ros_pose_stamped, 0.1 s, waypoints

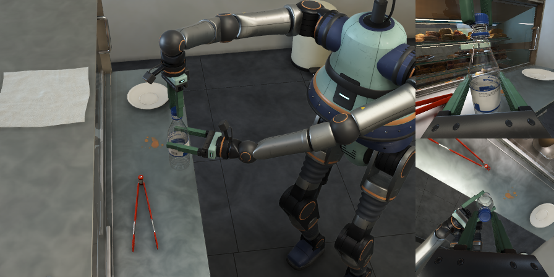R 582 -277 226, 0 1 -100, -20 -98 -1, 30. L 588 -286 113, 49 -87 1, -87 -49 1, 62. Camera 1425 743 1352, -50 -53 -69, -72 70 -1
right_pose: {position: {x: 0.5820, y: -0.2766, z: 0.2263}, orientation: {x: -0.995, y: 0.099, z: -0.001, w: 0.003}}
right_gripper: {position: 0.0304}
left_pose: {position: {x: 0.5875, y: -0.2861, z: 0.1128}, orientation: {x: 0.610, y: -0.354, z: 0.612, w: 0.359}}
left_gripper: {position: 0.0619}

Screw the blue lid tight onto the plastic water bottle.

right_pose: {position: {x: 0.5814, y: -0.2768, z: 0.2235}, orientation: {x: -0.995, y: 0.099, z: -0.001, w: 0.003}}
right_gripper: {position: 0.0212}
left_pose: {position: {x: 0.5887, y: -0.2859, z: 0.1129}, orientation: {x: 0.612, y: -0.350, z: 0.609, w: 0.363}}
left_gripper: {position: 0.0597}
